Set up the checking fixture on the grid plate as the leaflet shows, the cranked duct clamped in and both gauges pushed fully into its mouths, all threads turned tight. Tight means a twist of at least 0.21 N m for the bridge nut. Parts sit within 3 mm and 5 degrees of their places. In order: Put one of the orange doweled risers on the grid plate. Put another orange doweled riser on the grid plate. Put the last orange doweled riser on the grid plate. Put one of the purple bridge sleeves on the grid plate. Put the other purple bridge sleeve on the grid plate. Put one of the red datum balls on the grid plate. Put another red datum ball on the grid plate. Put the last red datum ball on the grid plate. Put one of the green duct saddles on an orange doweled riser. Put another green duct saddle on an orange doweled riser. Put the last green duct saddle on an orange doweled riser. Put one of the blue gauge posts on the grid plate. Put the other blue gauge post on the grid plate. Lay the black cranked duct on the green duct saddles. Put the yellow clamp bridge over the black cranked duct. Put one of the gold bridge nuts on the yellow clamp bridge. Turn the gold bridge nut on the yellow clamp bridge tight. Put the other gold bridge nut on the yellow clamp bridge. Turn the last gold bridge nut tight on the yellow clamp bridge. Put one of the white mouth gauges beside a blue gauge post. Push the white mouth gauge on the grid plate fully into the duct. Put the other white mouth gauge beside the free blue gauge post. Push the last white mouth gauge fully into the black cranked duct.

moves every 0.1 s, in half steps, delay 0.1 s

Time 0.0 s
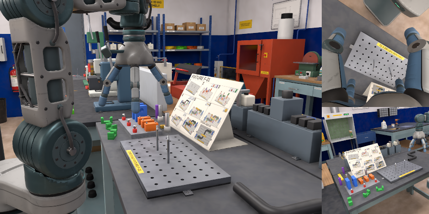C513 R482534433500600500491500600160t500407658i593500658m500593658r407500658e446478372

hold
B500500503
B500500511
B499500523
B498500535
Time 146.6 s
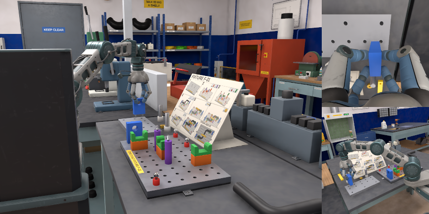C513 R469566598500600500541500591037t500471656i527500656m500528656r472500656e434501535

R551480376500500500500
R552482374
R554484373
R554484373e495470439
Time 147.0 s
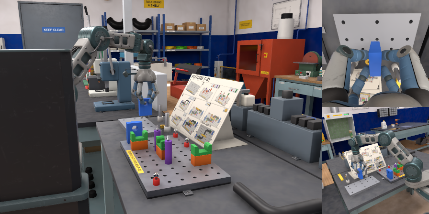C513 R480562573500600501542500591037t500471656i527500656m500528656r472500656e433488519

R554482373
R554482373
R555484372497502500500
R555484372
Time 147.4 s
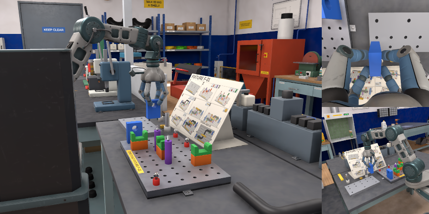C513 R491559547500600501542499591037t500471656i527500656m500528656r472500656e432482506

R554482373
R554482373
R555484375500502500500
R554484376
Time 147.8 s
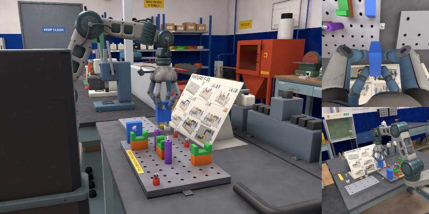C513 R503555520500600500542500591037t500471656i527500656m500528656r472500656e435479496

R552484374
R554482373
R554482373
R554484373
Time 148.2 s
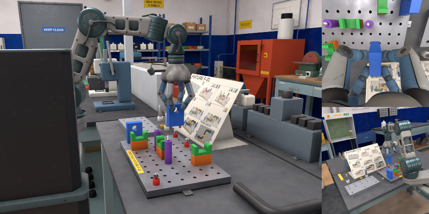C513 R514552493500600501543500590037t500471656i527500656m500528656r472500656e443478488

R554484376
R552486377500502500500
R551492381e561520451
R546502388
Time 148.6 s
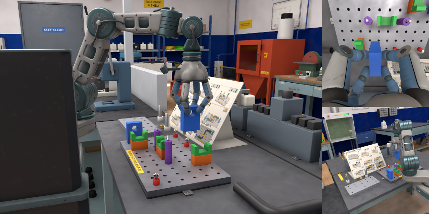C513 R525549467500600501543500590037t500471656i527500656m500528656r472500656e455480478

R543516400
R538532412
R529546429
R520556451
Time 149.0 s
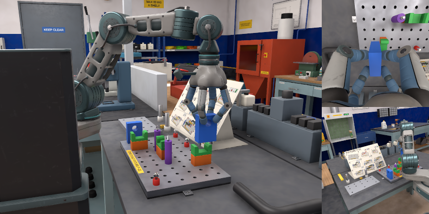C513 R535552445499600501544500590037t500471656i527500656m500528656r472500656e467484468

R512566469
R508564482
R503552494
R500532500
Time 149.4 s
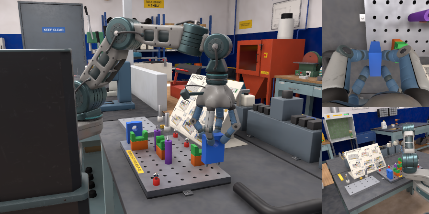C513 R538565437499600501544500590037t500471656i527500656m500528656r472500656e472488463

R499514501499502499500
hold
hold
R500498500
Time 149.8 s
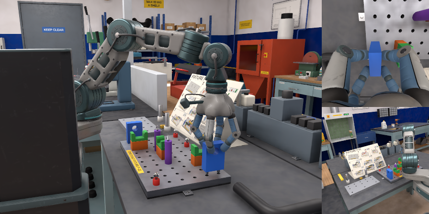C513 R538569437500600500544500590037t500471656i527500656m500528656r472500656e473489463

hold
R500500500
R500502500499500499500
R500506500
R500508500
R499510499
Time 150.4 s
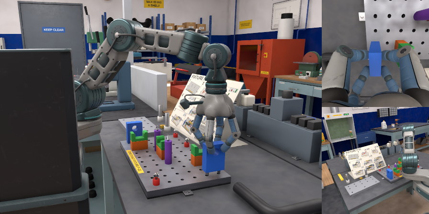C513 R538570437501600500544500590037t500471656i527500656m500528656r472500656e473489464

R497510500
R499512501
R500512500t500510496m501481491
R500508500
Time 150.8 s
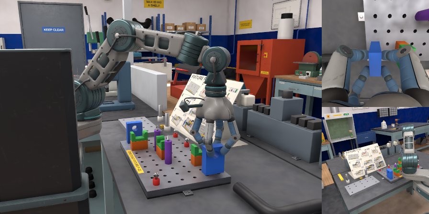C513 R538572437501600500544500590037t500471656i527500656m500528656r472500656e473490463

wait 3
R500500500t500505498i490500496m500490496r510500496
Rt500500501i501500500m500499500r501500500
Rt500498500i502500500m500502500r498500500
Rt500496500i504500500m500504500r496500500
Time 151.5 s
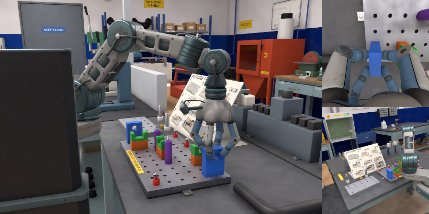C513 R538574437501600500544500590038t500471656i528500656m500528656r471500656e473490463

Rt500491500i509500500m500509500r491500500
Rt500489501i511500501m500511501r489500501
Rt500493501
Ri505500501m500505501r496500501
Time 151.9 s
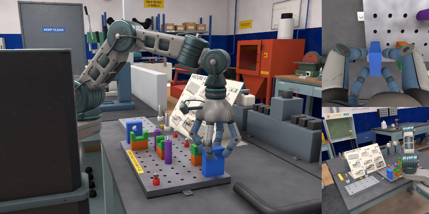C513 R538574437501600500544500590054t500462657i536500656m500536656r464500656e473490463

R500484500r498500501
R500458500
R507444490
R521450475
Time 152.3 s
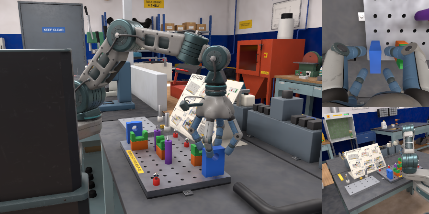C513 R538570437501600499544500590062t500459657i540500657m500541657r459500658e472489464

R541472453501500499500
R562502431500500497500
R578524411499500496500
R588538401499500496500
